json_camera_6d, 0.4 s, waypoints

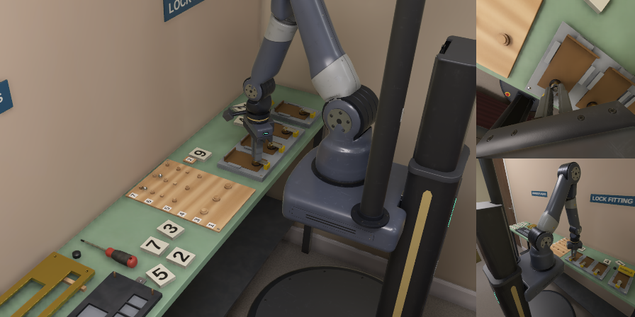R 54 -11 1722, -1 83 56, -35 -53 77, 12. Base. Camera 1008, 2 -82 -57
{"arm": {"position": [0.054, -0.011, 1.722], "rotation": [-0.937, 0.187, -0.296, -0.350, -0.530, 0.772], "gripper": 0.012}, "base": [0.000, 0.000, 0.000]}

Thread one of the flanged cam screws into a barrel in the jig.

{"arm": {"position": [0.054, -0.011, 1.722], "rotation": [-0.263, 0.540, -0.799, -0.965, -0.156, 0.212], "gripper": 0.012}, "base": [0.000, 0.000, 0.000]}
